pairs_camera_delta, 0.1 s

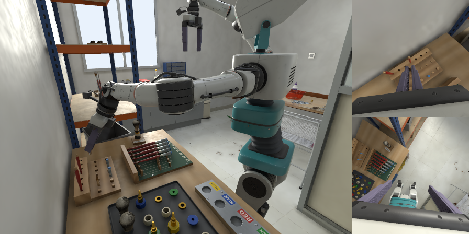R 94 -386 995, 2 94 34, 62 -28 73, 128. L -346 122 700, -48 82 29, -2 -35 94, 9. Base. Camera 1316, -2 -94 -34

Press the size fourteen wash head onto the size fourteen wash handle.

R: position x=+0 y=+0 z=+0 rotation rx=+0.1 ry=+0.0 rz=+0.0 | L: position x=+15 y=-2 z=-45 rotation rx=-0.4 ry=+0.5 rz=-0.1 grip=-9 | base forward=+0 left=+0 turn_left=+0.0
